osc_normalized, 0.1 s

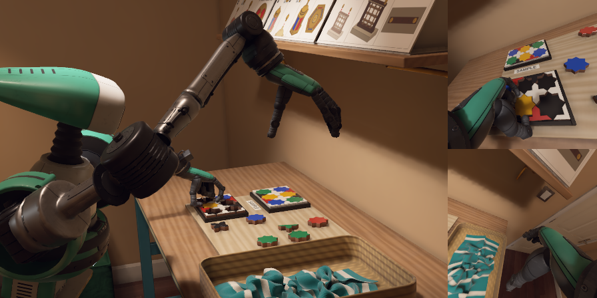R 585 -76 387, 0 0 -100, 100 0 0, 96, tips 15 -12 123, 21 106 124, 4 106 125, -13 107 122, -28 104 102. L 321 573 30, 16 -18 -97, -77 -64 -1, 30, tips 15 -16 108, 16 -79 108, 6 -45 62, -10 -43 56, -22 -42 51. Base. Camera 534 -1268 636, -8 97 -23, 100 7 -6

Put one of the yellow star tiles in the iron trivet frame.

[0.000, 0.000, 0.000, 0.000, 0.000, 0.000, -1.00, 0.000, 0.000, 0.000, 0.000, 0.000, 0.000, 0.000, 0.000, 0.000, 0.000, 0.000, 0.000, 0.000, 0.000, 0.000, 0.008, -0.012, 0.036, 0.000, 0.000, 0.000, 0.29, 0.006, -0.002, 0.003, 0.000, 0.000, 0.000, 0.000, 0.000, 0.000, 0.000, 0.000, 0.000, 0.000, 0.000, 0.000, 0.000, 0.000, 0.000]
